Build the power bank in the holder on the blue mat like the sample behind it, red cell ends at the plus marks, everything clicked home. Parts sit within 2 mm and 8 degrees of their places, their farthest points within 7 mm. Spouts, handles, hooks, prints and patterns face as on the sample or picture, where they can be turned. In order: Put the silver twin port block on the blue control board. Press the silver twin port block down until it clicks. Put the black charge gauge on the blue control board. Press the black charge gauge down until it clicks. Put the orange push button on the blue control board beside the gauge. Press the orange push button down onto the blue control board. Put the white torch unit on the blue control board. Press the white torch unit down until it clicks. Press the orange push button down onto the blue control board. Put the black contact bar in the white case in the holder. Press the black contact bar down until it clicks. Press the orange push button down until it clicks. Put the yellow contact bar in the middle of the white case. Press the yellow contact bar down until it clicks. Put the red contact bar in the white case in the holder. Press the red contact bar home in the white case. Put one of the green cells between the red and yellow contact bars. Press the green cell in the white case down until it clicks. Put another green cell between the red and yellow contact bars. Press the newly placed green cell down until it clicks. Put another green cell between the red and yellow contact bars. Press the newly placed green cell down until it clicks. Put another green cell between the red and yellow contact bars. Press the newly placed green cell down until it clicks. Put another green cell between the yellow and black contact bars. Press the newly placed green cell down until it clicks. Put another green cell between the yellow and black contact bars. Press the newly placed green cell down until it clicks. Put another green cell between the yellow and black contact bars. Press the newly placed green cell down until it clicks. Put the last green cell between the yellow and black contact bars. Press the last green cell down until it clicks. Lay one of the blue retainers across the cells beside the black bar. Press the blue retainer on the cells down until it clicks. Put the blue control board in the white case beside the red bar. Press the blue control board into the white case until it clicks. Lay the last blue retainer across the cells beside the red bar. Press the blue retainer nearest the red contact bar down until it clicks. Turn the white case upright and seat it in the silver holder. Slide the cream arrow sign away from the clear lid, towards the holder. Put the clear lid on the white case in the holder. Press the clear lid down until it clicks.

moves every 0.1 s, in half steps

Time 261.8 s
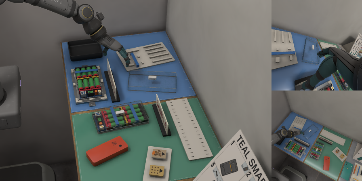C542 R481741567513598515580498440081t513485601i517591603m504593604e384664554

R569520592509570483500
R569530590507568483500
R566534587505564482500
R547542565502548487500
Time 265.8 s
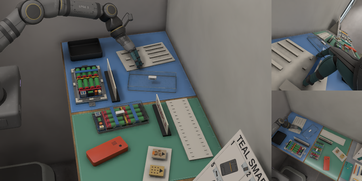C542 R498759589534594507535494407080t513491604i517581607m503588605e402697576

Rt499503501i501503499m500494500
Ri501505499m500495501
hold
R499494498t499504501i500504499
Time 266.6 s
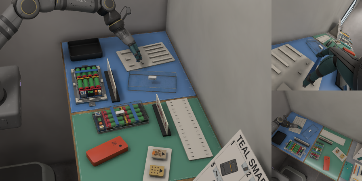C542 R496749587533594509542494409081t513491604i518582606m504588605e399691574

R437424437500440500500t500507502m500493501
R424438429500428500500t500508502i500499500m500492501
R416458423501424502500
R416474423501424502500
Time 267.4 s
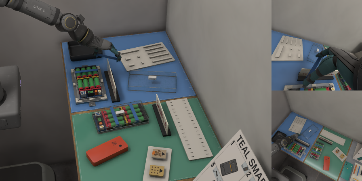C542 R469737564515594532596495472081t513491603i518582606m503587605e372657538

R467498466500466500500t500509503m500493501
R472498471498472501500i500499500
R474500474498472501500
R472500475498472501500t499506502i500501500
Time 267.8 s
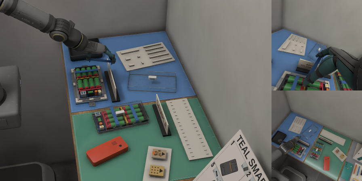C542 R464737559509594533599494488080t513492604i517581606m503588605e368655532

R468514470501466502500t499504501
R462530463501460502500t499504501i500502500
R459542460500456500500t499507502i500499500
R462552465501460498500t499509502
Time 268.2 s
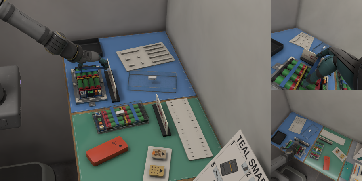C542 R456743552500594534599495514081t513491604i517580607m503587605e367655530

R470560469501466498500
R482554480500478500500
R493534490t499505501i500504499
R497516497t499504501i500505499
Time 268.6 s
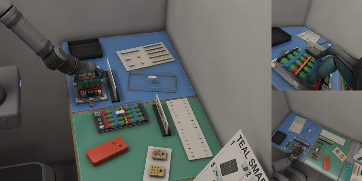C542 R453751549496594535596494527079t512491604i517579607m503588605e373656533

R499508498t500504501i500506498m501493500
Rt500503501m501494500
Rm500495500
Rt500505501
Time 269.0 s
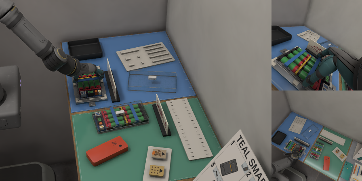C542 R452752549496594534596494527081t513489603i517581607m503587605e374657533

Rt500510503i500501500m500495501
Rt500511503m500494501
Rt500507502
Ri500502499
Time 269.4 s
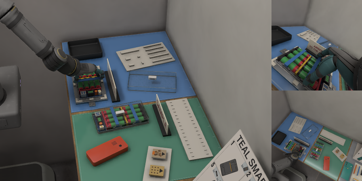C542 R452752549496594534596494527080t513492604i517581607m503588605e374657533

Rt499507502i501500500m501492501
hold
Rt499508502i500501500
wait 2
R502500501
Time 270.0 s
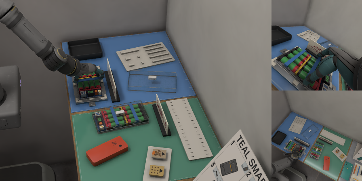C542 R452752549496594534596494527080t513492604i517581607m504588605e374657533

hold
hold
hold
R499506498501498502500
R501510498501498504500
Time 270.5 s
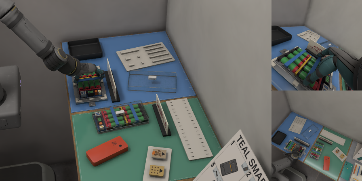C542 R453752549496594534596495527080t513492604i517581607m504588605e375657534

R501512498
R502510499
R500508500
R500508500
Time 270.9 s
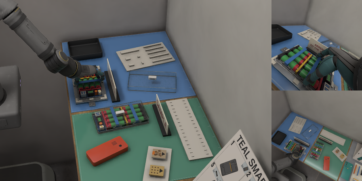C542 R453754549494594535596496527080t513492604i517581607m504588605e377657535

R502508499
R502508499t500505501m500494500
Rt500502501m500498500
Rt499500500m500501500
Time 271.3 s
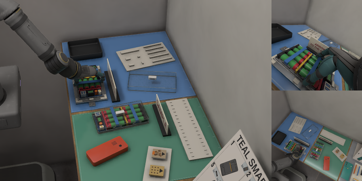C542 R453755549494594535596496527081t513491604i517581607m504588605e378658535

Rt499500500i500501500m500502501
Rt499499500i500502500m500502500
Rt500499499i500503499m500502499
Rt500496498i500506497m500504498
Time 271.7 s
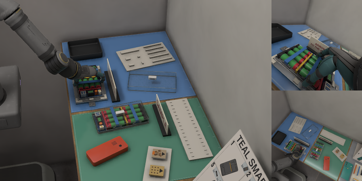C542 R453755549494594535596496527081t513488603i518583606m504591605e378658536

Rt500496498i500508497m500503498
Ri500507497
Rt500499499i500505498
hold
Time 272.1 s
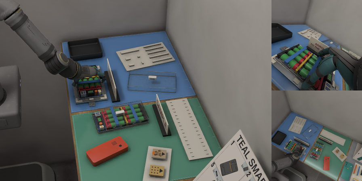C542 R453755549494594535596496527081t513485601i518591603m504594603e378658536

Rt500501500i500502499
hold
hold
hold
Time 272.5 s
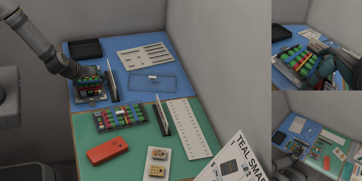C542 R453755549494594535596496527081t513486601i518593602m504594603e378658536

R500498500
R500496500
hold
R502496499
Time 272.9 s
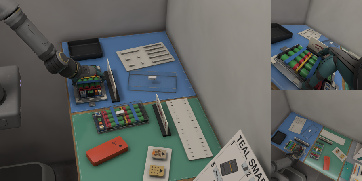C542 R453755549494594535596496527081t513486601i518593602m504594603e378658535

R502484499
R502472499496500501500
R499474498485506498500
R499484498475510495500
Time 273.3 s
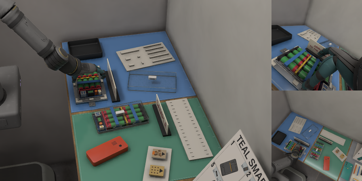C542 R453751549494595532596497527081t513486601i518593602m504594603e374656533

R500492500478510496500
hold
hold
hold
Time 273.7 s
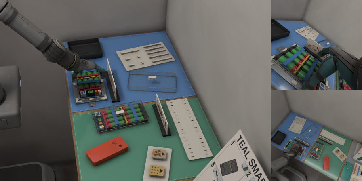C542 R453751549497597523597498523081t513486601i518593602m504594603e370656531

hold
R501500498e501500510
Re500500515
hold
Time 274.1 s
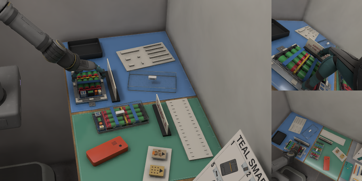C542 R453751548497597523597498523081t513486601i518593602m504594603e370656532

R502498499499500498500e501500523
Rt500499500i500501500e502502535
R500500500491504498500t500505503i500495503m500494503e493502531
R502500499479510498500t500510504i500490504m500489503
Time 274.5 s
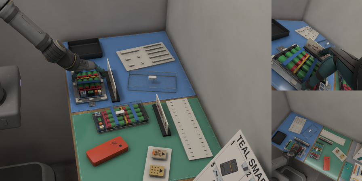C542 R453751548498598522597497522081t513486601i518593602m504592604e370656537

R502500499470514497500t500512503i500487503m500488502
R504500499465514496500t500510501i500490501m500490500
R504500499472512496500m500496500
R502500499t500501500i500498500m500497500
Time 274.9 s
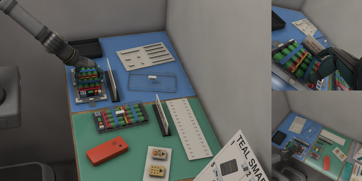C542 R453751548501600502599499514068t513499604i518579605m504580605e365658551

Rt500502500m500499500
Rt500506501i500496501m500498500
Rt500501500i500501500m500500499
Rt500504500i500498500m500498500
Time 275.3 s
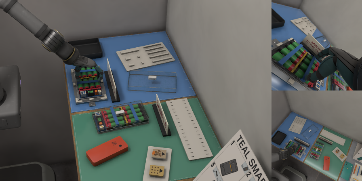C542 R453751548501600500599499513063t513502605i518578606m504578605e364659553

Rt500499500i500501500m499500500
Rm500500501
Ri500501500m500501500
hold
R500502500
R500506500
R500508500
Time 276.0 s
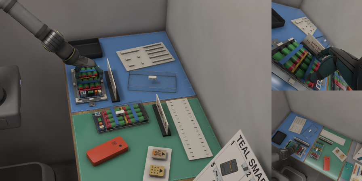C542 R453751548501600500599499513064t513501605i518578606m503578605e365659553

R499510498
R499514498
R501520498
R502522499
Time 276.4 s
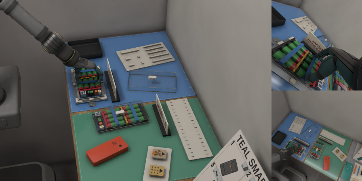C542 R453753548502600501599498513065t513500605i518577606m503578605e366658549

R500528500t500504500m500498500
R498528501t500509501i500497500m500497500
R506502500500500500500t500514501i500496500m500496500e500500500
R508502500t500515501i500495501m500496500e498500501
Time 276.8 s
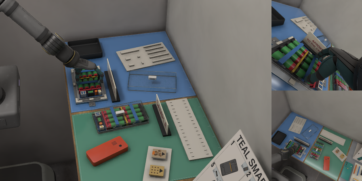C542 R453754547502600501599498513065t513498604i518576605m503576605e368657546

Ri500495501
R506502500499500502500
hold
R506502500
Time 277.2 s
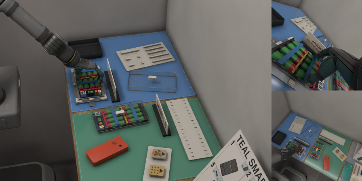C542 R454753547502600501599498513064t513497604i518574606m503573605e368657546

R502500499
R500500500
R500498500
R502488499t501523500i499492500m500497500
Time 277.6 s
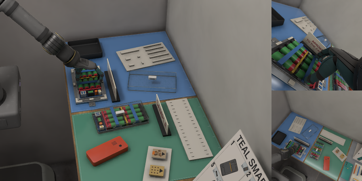C542 R454753547502600501599498513063t513498604i518574606m503573605e367657547

R506466498500498500500t502534497i499484499m500493499
R521440502498488499500t502539494i499483498m500492498
R548422508493472498500m500494499
R576430511487456498500i500495499e540502503
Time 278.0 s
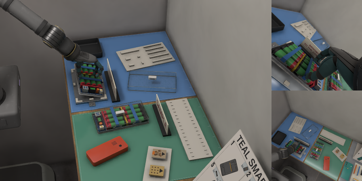C542 R456744548502600500598498520041t514506605i517556604m504565604e364659554

R595456511484446496500t501530494i500501500m500500501e574504488
R603482511485440492500t499523497i500505501m500503501e593514491
R608504512486434489500t496517499i500509502m500505501e602530499
R595518509490440488500t496518498i501501500m500499500e594534501
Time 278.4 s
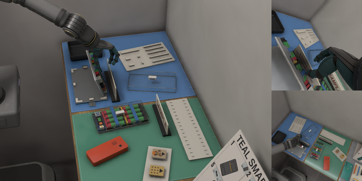C542 R472736550504599490585502553032t517519604i517560605m503567605e379662555

R560514505497462489500t498516496i500491497m500488498
Rt500513496i500489497m500487498
Rt500510497i500491498m500489499
Rt500508498i500493499m500493500
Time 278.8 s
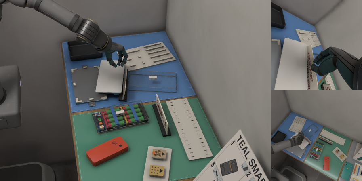C542 R480738551510599489575499566005t515535600i517550603m503555603e386665555

R502500499500500500500t498487505i501506503m500502502
Rt498485505
hold
R499500502500504500500t500493501i500504500m500502500
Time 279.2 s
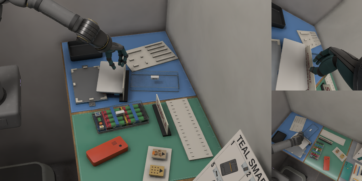C542 R480738551510599489575499566019t513524604i518556606m503556605e386665555

R496498516502518501500t500491500i500508500m500507500
R492496536506534505500t500487500i500512500m500512500
R487494556508552506500t500484500i500516500m500516500
R485494569511564507500t500482500i500517500m500517500e454522570
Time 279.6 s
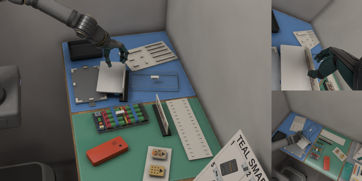C542 R478738557506599491586500551044t513511605i518568606m503568605e382665559

R483492576512572507500t500482500i500518500m500517500e450540590
R485492575514572504500t500482498i500516498m500518499e450556598
R486492565513564500500t500484495i500516494m500518496
R488494552510550499500t500485493i500512494m500515494
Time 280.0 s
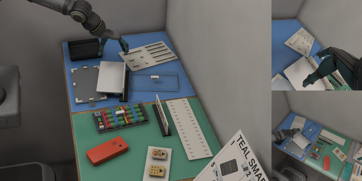C542 R475736570500600497600500510081t513489603i518589604m503591604e373673575

R494496529506530500500i500510494m500510494
Ri500508495
R502500499t498498499i500506496
Rt499499499i500504496
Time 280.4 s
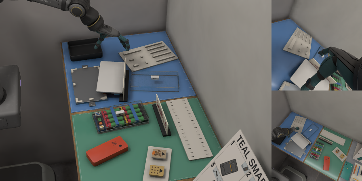C542 R474736574500600500600500497081t512479598i518596601m503600599e371678580

Rt501499499
hold
hold
hold
Ri500501500
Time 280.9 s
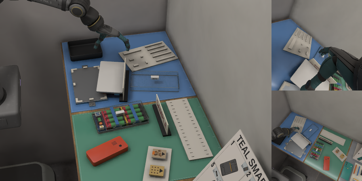C542 R474736574500600500600500497081t513479597i518600598m503601598e371678580

hold
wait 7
R500512508488494502500t500501501i500499501
R501528518476486503500t500504502i500497502m500499501
R500550529464478505500t500501501i500498501
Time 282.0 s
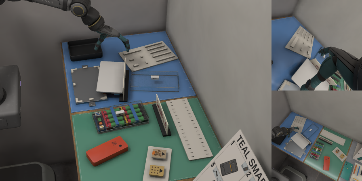C542 R474739576499600491600501502081t513480599i518599599m503600599e371680582

R502564529462478505500m500499501
R501568518472484504500
R501562504486492502500t500500499
R500550492e505520511
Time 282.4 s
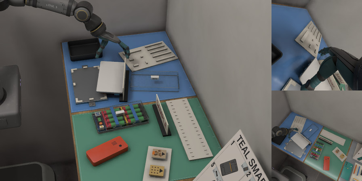C542 R474751579498597475599505511081t513480598i518598599m503600599e373687586

R498540488e504514507
R500530492e504510505
R500522494500500500500e504504501
R501516496
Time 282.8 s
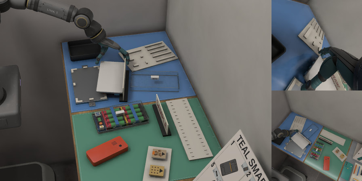C542 R474756578498597474599504511081t513480598i518598599m503600599e373689587

R501510498t500502502i500497502m500497502
Rt500507504i500492505m500491505
Rt500508504m500493503
Rt500504501i500497501m500499500
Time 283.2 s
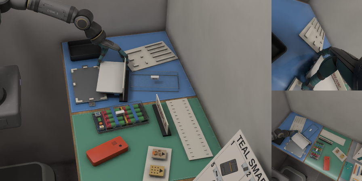C542 R474757578498597474599504511081t513486601i518592603m503593603e374690587

Rt500508502i500495501m500499500
Rt500513503i500493501m500497500
Rt500512503
Rt499512503i500492503m500490503
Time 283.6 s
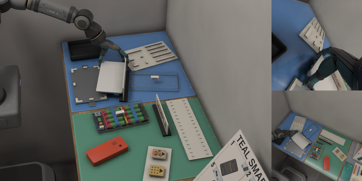C542 R474757578498597474599505511081t514492603i518585604m503595602e374690587

Rt499512503i500493503m501488504
hold
Ri500496501
hold
hold
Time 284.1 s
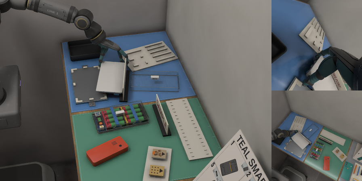C542 R474757578498597474599504511081t514492604i518578607m503595604e374690587

hold
R501492498506500498500t498506501i500504499m501492501
R499484496512498498500t498503501i500506499
R495476497516496497500t498502501i500507499m501493502
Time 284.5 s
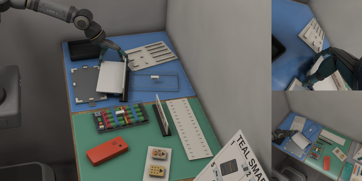C542 R474756578499597477599504511081t513490603i518581606m503594604e374688586

R489474497518492499500t498502501i500505499m501494502
R481478499514486498500t499503501i500503499m500495501
R473482500512480498500t500508502i499500500m500494501
R465488500506472500500t500514503i500495501m500493501
